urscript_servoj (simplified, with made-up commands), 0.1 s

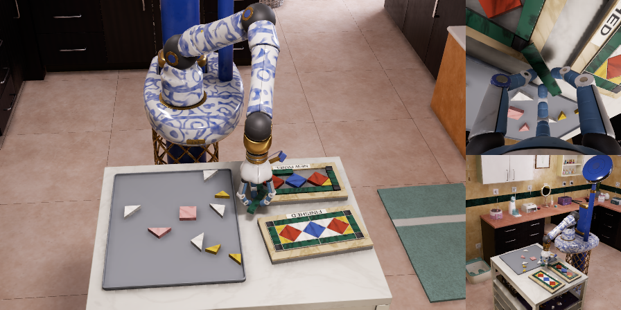R joints -57 53 -49 96 48 55 -11, 514 199 873, 0 0 -100, 100 1 0, 25, tips 0 -20 146, 20 11 147, -17 8 146. Torso joints 548. Base. Camera 1767 32 2001, -79 6 -61, 7 100 1
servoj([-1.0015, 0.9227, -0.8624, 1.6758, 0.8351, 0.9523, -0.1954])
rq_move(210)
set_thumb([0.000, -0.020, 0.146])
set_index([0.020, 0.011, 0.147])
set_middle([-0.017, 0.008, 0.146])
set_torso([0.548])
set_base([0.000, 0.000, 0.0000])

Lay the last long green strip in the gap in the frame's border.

servoj([-1.1898, 0.9225, -0.9226, 1.7482, 0.8929, 0.9519, 0.1572])
rq_move(237)
set_thumb([0.000, -0.018, 0.145])
set_index([0.014, 0.007, 0.145])
set_middle([-0.013, 0.008, 0.145])
set_base([0.000, 0.000, 0.0004])
